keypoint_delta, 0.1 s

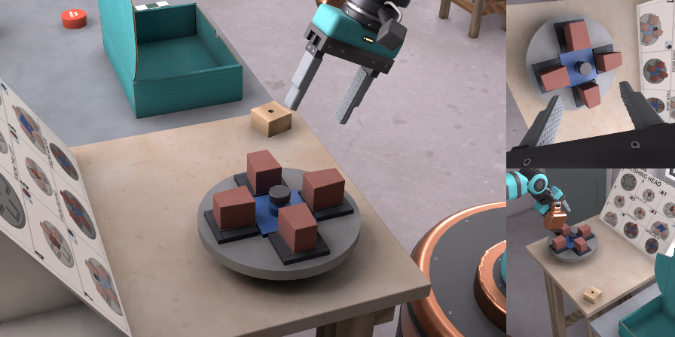R 89 518 858, -42 89 -20, -82 -46 -34, 70. Camera 725, 1 58 81, 100 -1 0

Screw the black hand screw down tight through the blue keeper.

done
